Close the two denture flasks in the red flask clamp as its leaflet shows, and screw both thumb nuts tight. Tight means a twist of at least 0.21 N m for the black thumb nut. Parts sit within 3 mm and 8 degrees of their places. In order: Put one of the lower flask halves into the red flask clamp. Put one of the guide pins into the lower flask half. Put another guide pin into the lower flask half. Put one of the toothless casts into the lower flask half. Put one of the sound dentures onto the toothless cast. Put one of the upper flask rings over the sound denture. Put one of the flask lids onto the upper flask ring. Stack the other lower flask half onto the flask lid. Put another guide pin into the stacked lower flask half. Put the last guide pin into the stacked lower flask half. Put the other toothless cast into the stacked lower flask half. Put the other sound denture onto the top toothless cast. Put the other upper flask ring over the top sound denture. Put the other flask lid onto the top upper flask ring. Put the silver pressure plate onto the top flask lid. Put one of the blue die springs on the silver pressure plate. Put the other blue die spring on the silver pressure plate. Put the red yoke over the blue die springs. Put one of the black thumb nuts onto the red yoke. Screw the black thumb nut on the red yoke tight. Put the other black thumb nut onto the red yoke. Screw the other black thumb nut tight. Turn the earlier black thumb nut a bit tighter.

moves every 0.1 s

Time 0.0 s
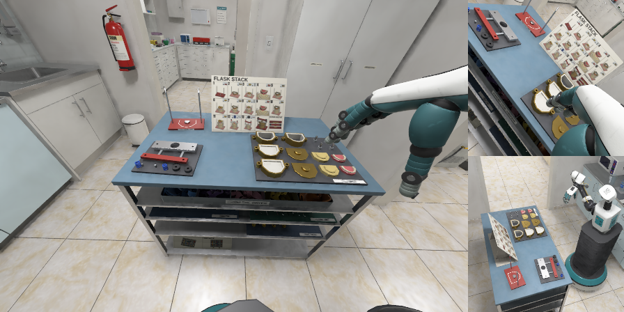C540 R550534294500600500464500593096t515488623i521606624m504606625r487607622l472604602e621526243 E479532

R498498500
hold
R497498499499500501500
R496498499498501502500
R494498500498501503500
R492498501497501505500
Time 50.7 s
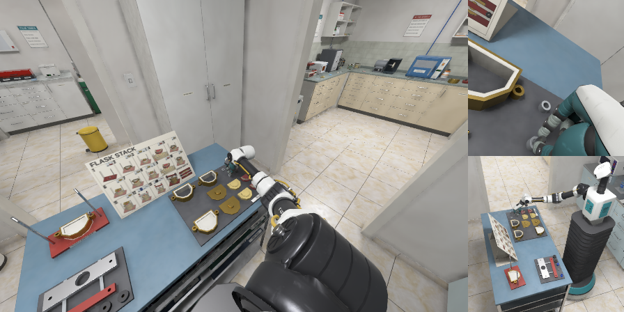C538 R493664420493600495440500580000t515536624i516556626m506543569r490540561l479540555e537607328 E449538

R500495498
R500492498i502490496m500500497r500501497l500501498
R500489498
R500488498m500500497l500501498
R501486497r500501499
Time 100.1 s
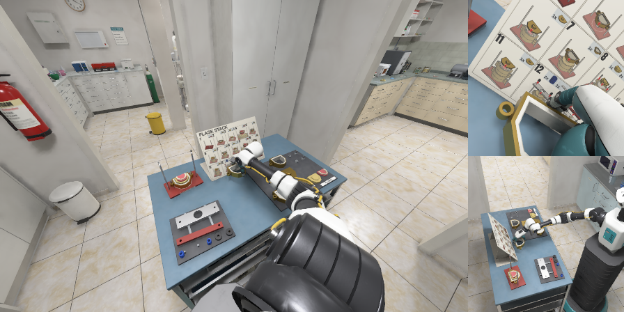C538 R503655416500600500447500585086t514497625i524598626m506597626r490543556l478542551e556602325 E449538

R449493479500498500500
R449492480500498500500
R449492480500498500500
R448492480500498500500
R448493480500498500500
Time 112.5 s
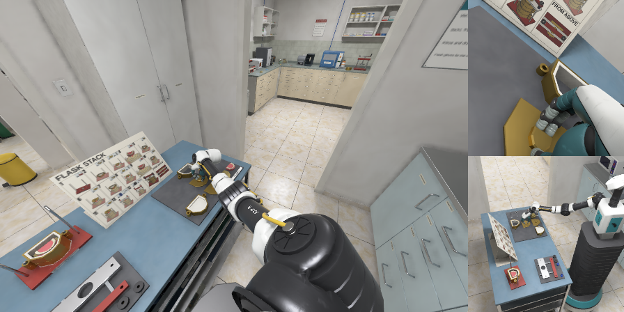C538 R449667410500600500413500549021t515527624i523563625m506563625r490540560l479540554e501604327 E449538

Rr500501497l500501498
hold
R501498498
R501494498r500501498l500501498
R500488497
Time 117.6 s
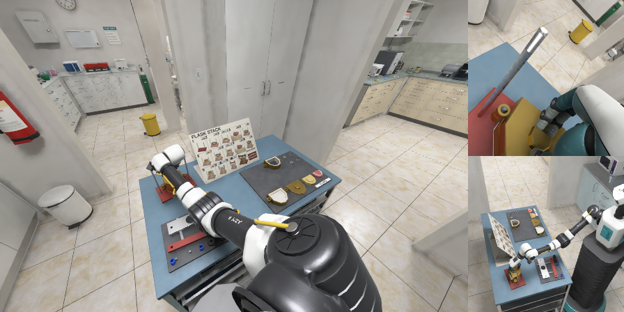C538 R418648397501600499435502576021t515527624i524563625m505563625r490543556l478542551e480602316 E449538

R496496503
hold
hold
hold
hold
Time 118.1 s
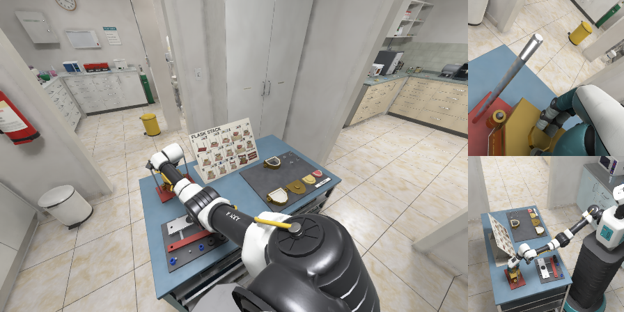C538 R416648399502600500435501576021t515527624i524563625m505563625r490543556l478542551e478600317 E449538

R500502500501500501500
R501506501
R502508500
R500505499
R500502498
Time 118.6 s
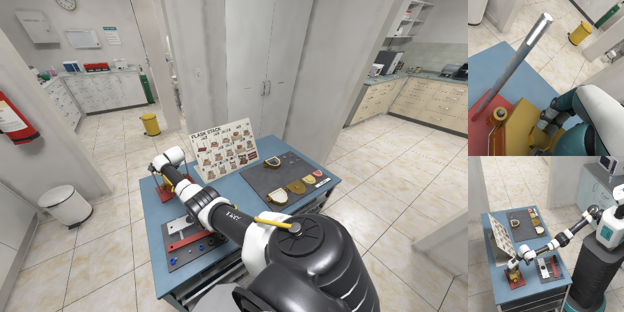C538 R416652400501600500435500576021t515527624i524563625m505563625r490543556l478542551e479599317 E449538

hold
hold
R500499498t500511497i500495499m500495498
Rt501500500i500500501m500499500
Rt500498500i500502500m500502500
Rt500496500i500504500m500504500
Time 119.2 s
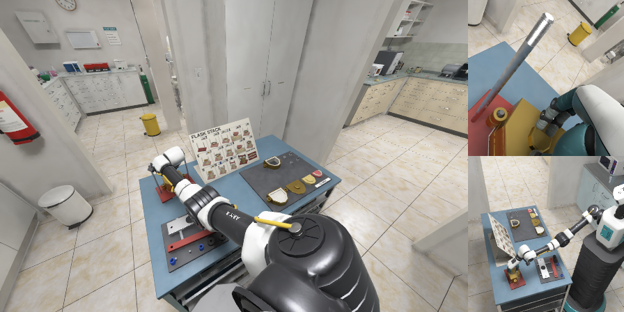C538 R416652400501600500435500576025t515525625i524564626m505564626r490543556l478542551e478599317 E449538

Rt500491499i500512499m500512499r500499502l500499501
Rt500478499i500521499m500523499r501497503l501497503
R501499498t500465498i501539497m500530500r500498506l501498505
Rt500474499i500540495m501528500r500499504
Ri498527495m501518500l500500502
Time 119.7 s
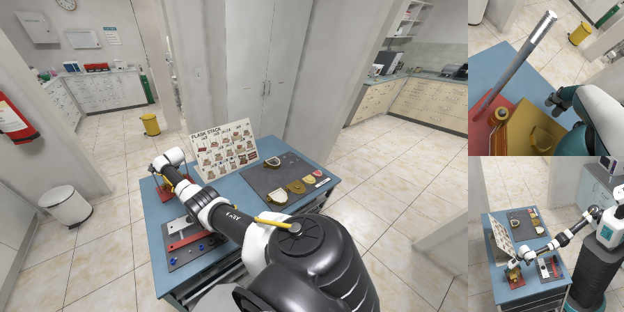C538 R416653400501600500435500576096t515490623i524610622m506600625r490540561l479539556e478599317 E449538

Ri499501501r500500502l500500502
Rm500502500
Ri501492504r500500502
Rr500500502l501500502
Rr500500502
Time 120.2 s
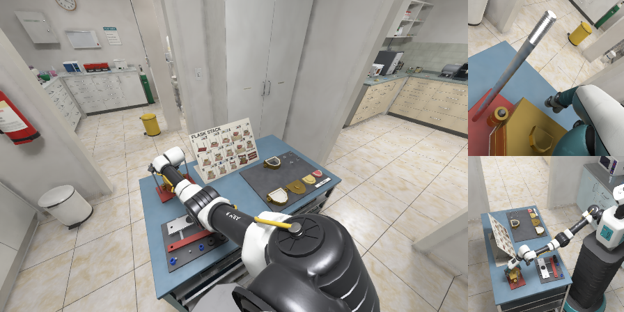C538 R416652400501600500435500576096t515489623i524603625m506605625r490540564l479539558e478599317 E449538

Rr500500502l500500502
Rl500500501
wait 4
R501493498
R502483497
R507480494500499500500
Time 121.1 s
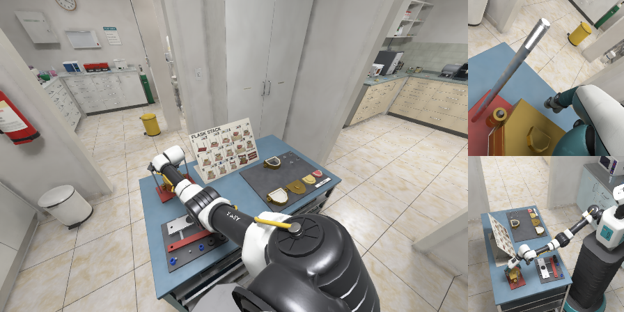C538 R417650400501600500435500576096t515489623i524602625m506605625r490540566l479539560e479600317 E449538

R516485488500498500500
R528494481500498500500
R539501475500497500500
R545506474500495500500
R549508478499495500500
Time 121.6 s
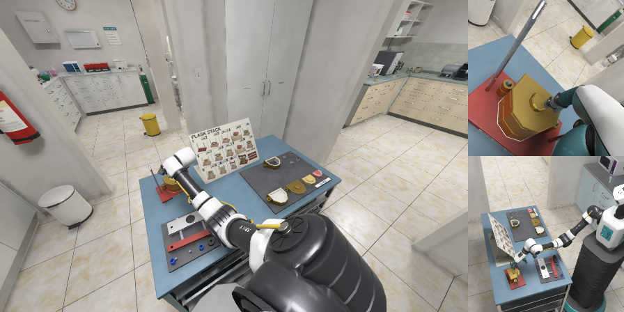C538 R433648390500600501431499572096t515489623i524602625m506605625r490540566l479539560e496617311 E449538

R552509484499495500500
R553510490499495500500
R553509495499496500500
R552508500499496501500
R547507502499496500500
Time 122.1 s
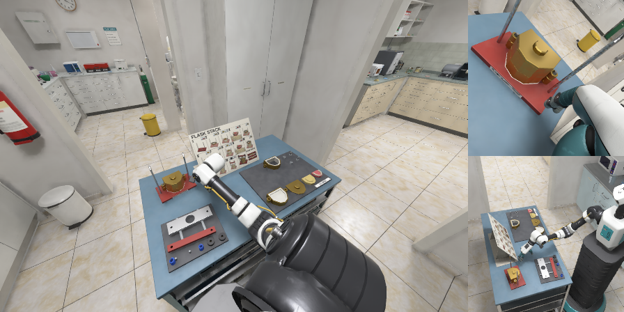C538 R458653386500600501426499567096t515489623i524602625m506605625r490540566l479539560e530623312 E449538

R538505503500497500500
R524502502500498500500
R510500501
hold
hold
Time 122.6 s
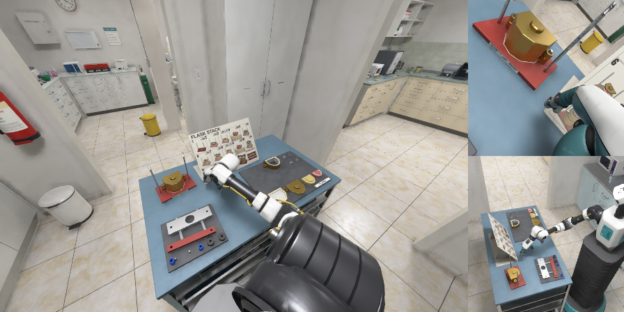C538 R472655388500600500423500564096t515489623i524602625m506605625r490540566l479539560e544618314 E449538

hold
hold
hold
R500499499
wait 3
B498499497
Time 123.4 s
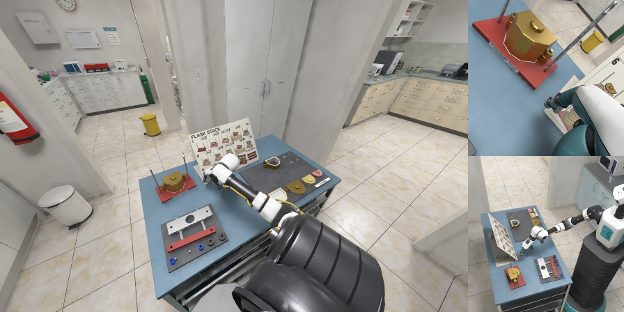C538 R472655388500600500423500564096t515489623i524602625m506605625r490540566l479539560e544618314 E449538

B492495487
B485490474
B477485461
B471482451
B467480445
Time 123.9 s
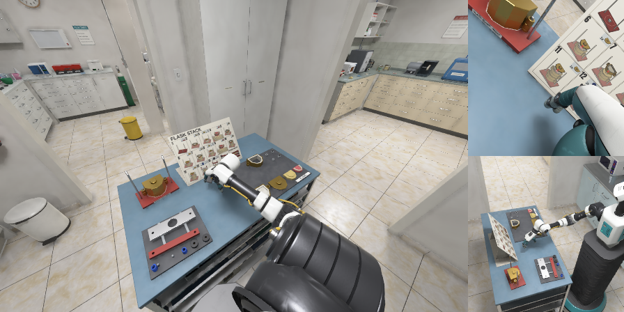C538 R473656387500600500423500564096t515489623i524602625m506605625r490540566l479539560e547618314 E449538

B465479442
B466480443
B469481448
B476485458
B483489470
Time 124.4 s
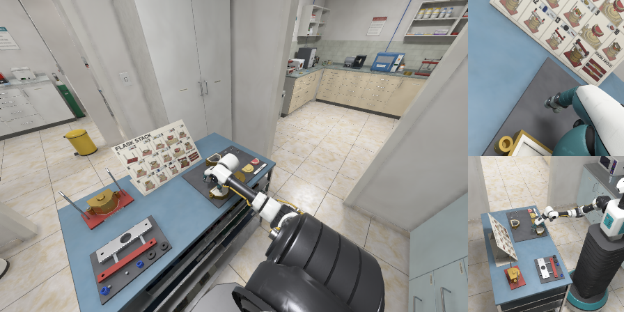C538 R471655388499600500423499564096t515489623i524602625m506605625r490540566l479539560e542618314 E449538

B490494483
hold
hold
hold
hold
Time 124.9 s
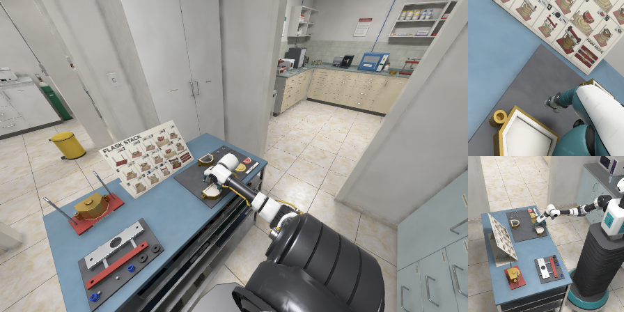C538 R472655388500600500423500564096t515489623i524602625m506605625r490540566l479539560e544619314 E449538

hold
hold
R500498499
hold
hold
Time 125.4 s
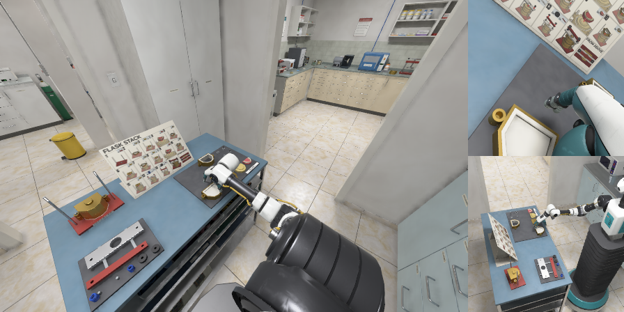C538 R472655388500600500423500564096t515489623i524602625m506605625r490540566l479539560e544618314 E449538

hold
R500513499
R500528499
R500529499
R499521499
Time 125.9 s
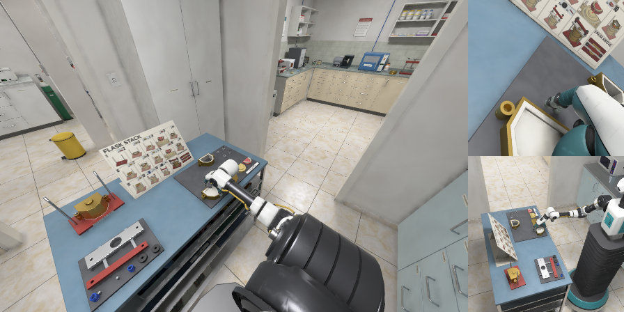C538 R472665388500600500423500564096t515489623i524602625m506605625r490540566l479539560e541621311 E449538

R500510499
hold
hold
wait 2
Rt500509501i500497500m500495500
Ri500497500
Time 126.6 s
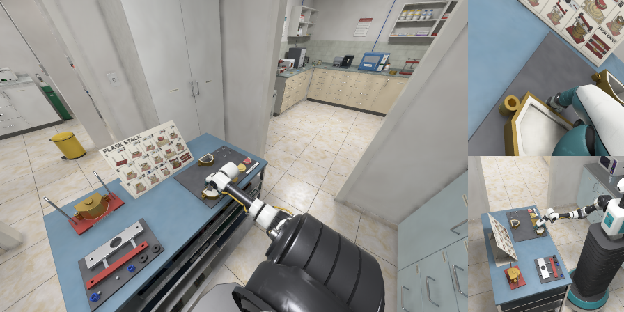C538 R472667388500600500423500564096t515492624i524602626m506603625r490540566l479539560e541622310 E449538

Rt500508501i500502499m500495500
Rt500501501m500495500
Rm500495500
Rm500495500
Rt500507501i501500500m500498500
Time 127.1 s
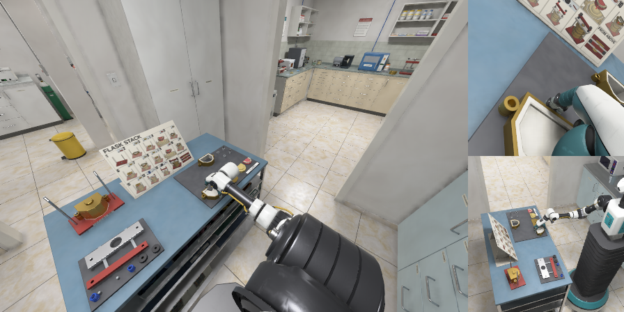C538 R472667388500600500423500564091t515493624i523601626m506596625r490540566l479539560e541622310 E449538

Rt500521502i500494502m500493500r500500498l500500498
Rt501533501i499488502m500486499r500500497l501500497
R499499499t501535500i499486503m500483499r500500497
Rt501534499i499486502m500482498r500500497l501501497
Rr500500497
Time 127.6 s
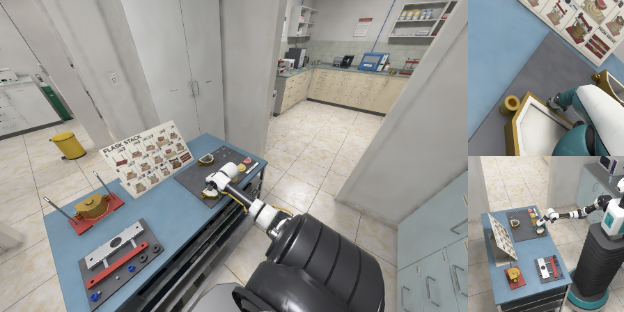C538 R472667388500600500423500564085t516498625i523599626m506596625r490540562l479539556e541622311 E449538

Rt500533499r500500497l500500498
Rt500534499i500488502m500481499r500500497l500500498
R499497499500501500500
R497488500i500489502m500482499r500501497l500501498
R492478500500503500500
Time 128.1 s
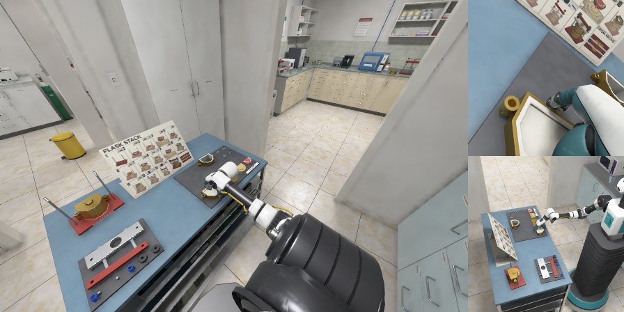C538 R471665388500600500424500565085t515498625i524598626m507597625r490541558l479540553e540622310 E449538

R481468501500507500500
R471464500500510500500i499488502r500501499l500501499
R463466501500513500500
R460470502500514500500
R459473502501515500500r499501499
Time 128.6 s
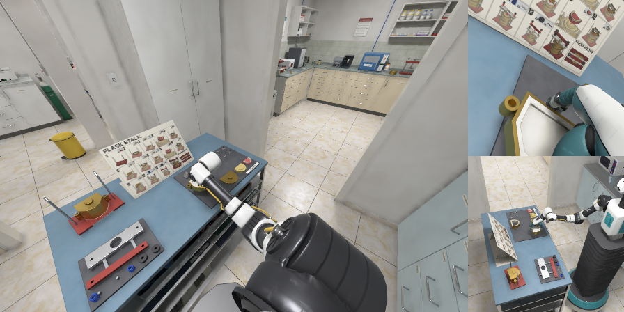C538 R456651389500600499438501578085t515498625i524598626m507597625r490542556l478541551e521624311 E449538

R461475502501515499500
R468479501500512499500
R476483500501509500500
R488489499501505500500
hold
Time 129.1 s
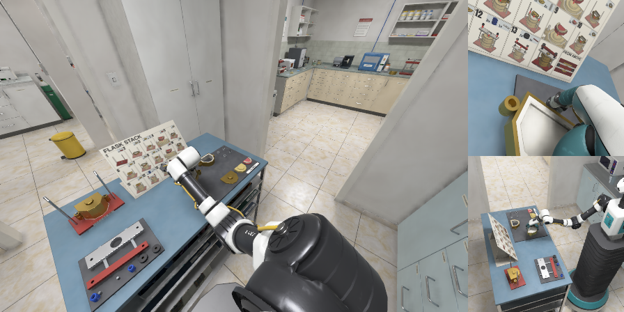C538 R442643390500600499454501589085t515498625i524598626m507597625r490542556l478541551e500620309 E449538

hold
hold
B500500501
B502500508
R499496498 B505501520
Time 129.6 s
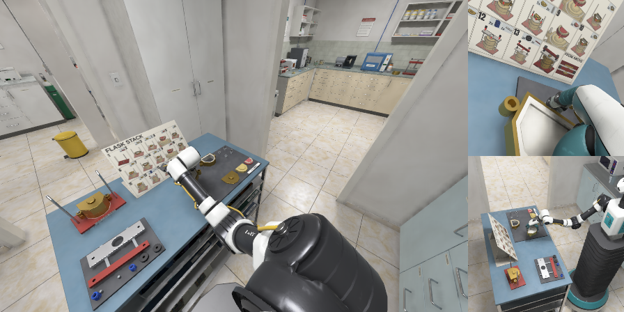C538 R441643390500600500454501589085t515498625i524598626m507597625r490542556l478541551e500620309 E449538

B509502534
B512503547
B514503558
B516504566
Rt502533499m499480498r500501500 B518505571
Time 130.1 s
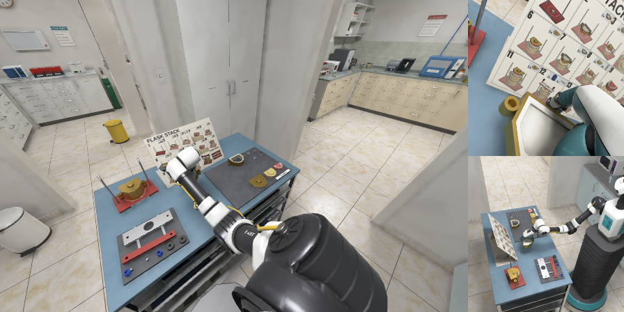C538 R441643390500600499454501589085t515498625i524598626m507597625r490542556l478541551e499620308 E449538

B518505572
B517504571
B516504565
B514503558
B512503547
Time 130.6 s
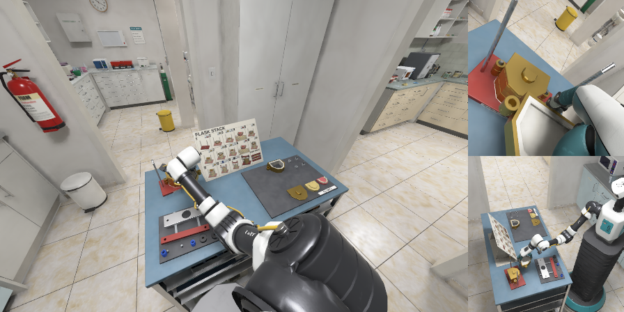C538 R442643390501600499454501589085t516498625i524598626m506597625r490543556l478541551e502620308 E449538

B509502534
B505501520
hold
hold
hold
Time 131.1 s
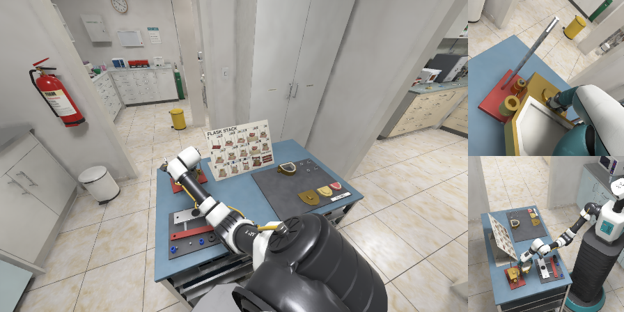C538 R442643390500600500454501589085t516498625i524598626m506597625r490543556l478541551e500620309 E449538

hold
Rt500533499m500480499
hold
hold
hold
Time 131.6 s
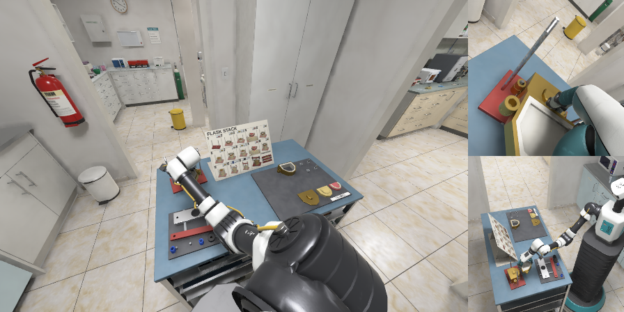C538 R441643390500600499454501589085t516498625i524598626m506597625r490543556l478541551e499620309 E449538

hold
R494497511
R487499525
R483500536501499500500
R481501539502499500500
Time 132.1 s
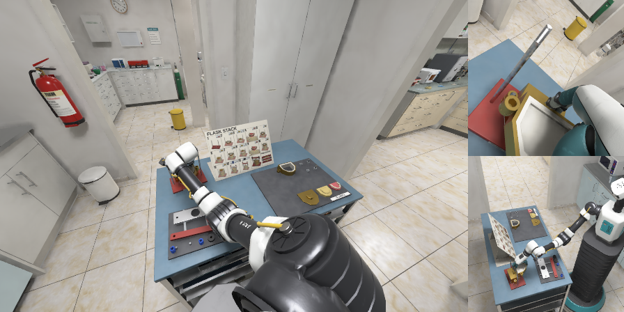C538 R436644402501600500453501588085t516498625i524598626m506597626r490543556l478541551e493613315 E449538

R483500535t499533499i500489502
R487498527
R493496514
R498495504
hold
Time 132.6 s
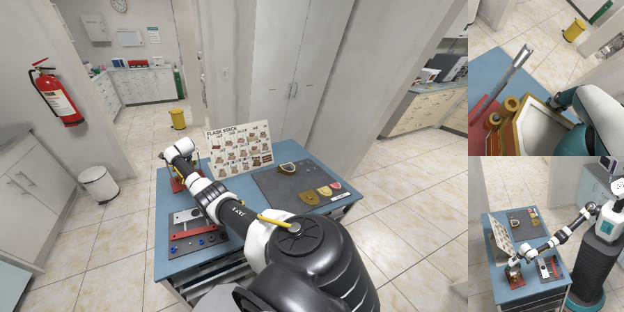C538 R431645412501600500453500588085t514498625i524598626m507597626r490543556l478541551e485599322 E449538

hold
hold
hold
R500496497t502532499
R500495497
hold
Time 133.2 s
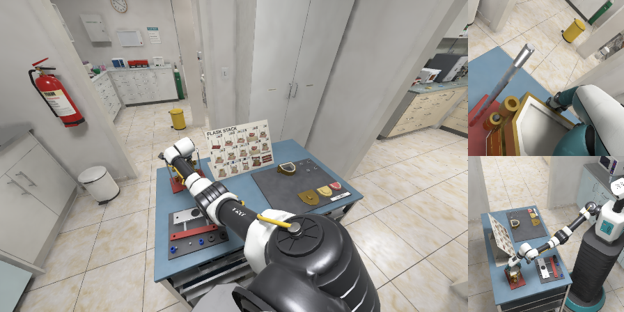C538 R431645412501600501453500588085t515498625i524598626m507597626r490543556l478541551e485600321 E449538

hold
R500501498501500501500
R500507499
R501510499
R500507499
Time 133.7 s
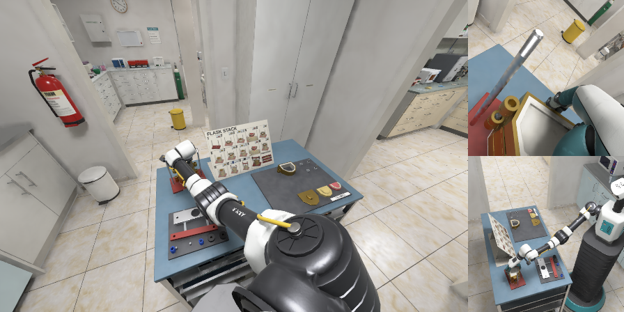C538 R431649412500600501453499588085t515498625i524598626m506597626r490543556l478541551e485600321 E449538

hold
hold
R501497497
hold
R501497498
R501499498t501524501i499491502m499485500
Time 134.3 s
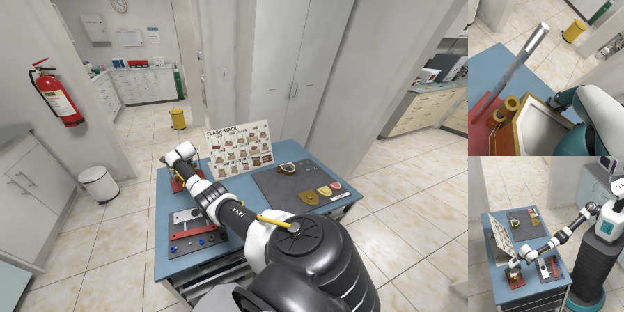C538 R431650412500600501453499588085t515498625i524598626m507597626r490543556l478541551e485600321 E449538

Rt500508501i500497501m500495500
Rt500499500i500501500m500501500
Rt500497500i500502500m500503500
Rt500497500m500504500
hold
Rt500499500
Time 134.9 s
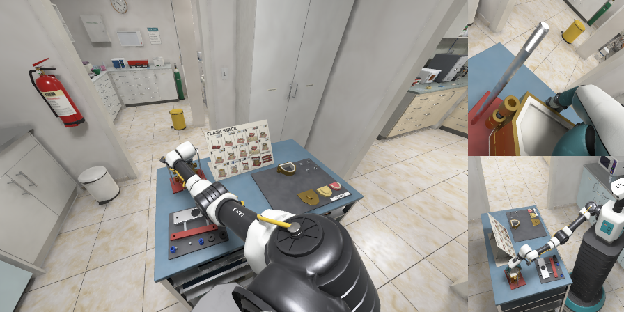C538 R431650412500600502453498588094t515493624i524602626m506602626r490543556l478541551e484600322 E449538

Ri500501500
R500497498
R500488498
R500479498
R501476499t500498500m500501500r500499502l500499501
R500478499i500499500r500500504l500499504
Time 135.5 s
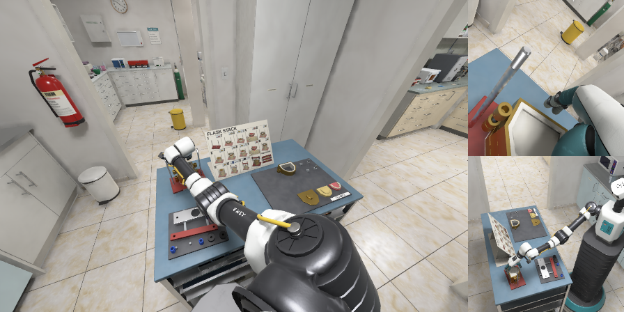C538 R431643412500600502453498588096t515492624i524602625m506602626r490542557l478541552e485600322 E449538

R500485499t500498500i499500500m500501500r500499504l500499503
R500493498i500501500r500497504l501499505
Ri500501500r500497504l501499504
Rr500499505l501499504
Rr500500501l500500501
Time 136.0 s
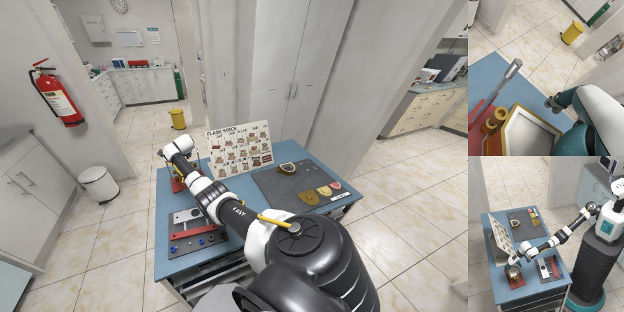C538 R431641412500600502453498588096t515491624i524603625m506603626r490540564l479539559e485599322 E449538

Ri499501500m499494500
Rt500499499i496501499m498471494r500500499
Rt500498500i493502499m499448473r500500501
Rt500497499i493503498m500453456r500500502l501500501
Rm502474462
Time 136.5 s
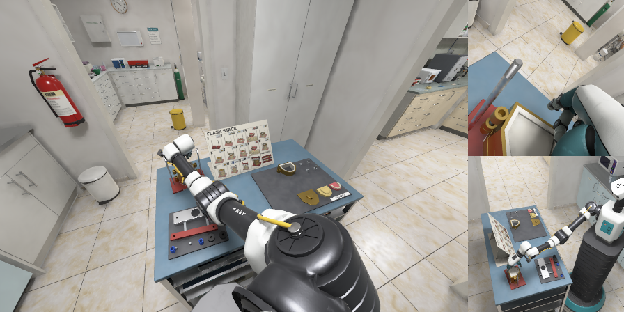C538 R431641412500600502453499588071t515488623i516603625m505547590r490540565l479539559e485599322 E449538

Ri498503499m501492480
Rm501498493
Rm500500494r500500501
R501497498t500508502i500495501
R503490494t500517501i500488501
